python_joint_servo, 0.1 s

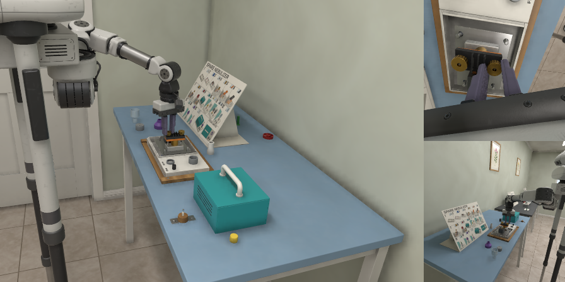R joints -77 107 95 135 81 75 -156, 578 63 948, 0 0 -100, -98 -19 0, 22. Torso joints 677. Base. Camera 13 -1093 1490, 50 76 -41, 85 -52 7
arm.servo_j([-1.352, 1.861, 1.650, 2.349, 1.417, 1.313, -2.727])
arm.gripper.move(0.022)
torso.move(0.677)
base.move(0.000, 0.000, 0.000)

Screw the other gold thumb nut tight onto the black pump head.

arm.servo_j([-1.358, 1.840, 1.640, 2.350, 1.426, 1.332, -2.443])
arm.gripper.move(0.000)
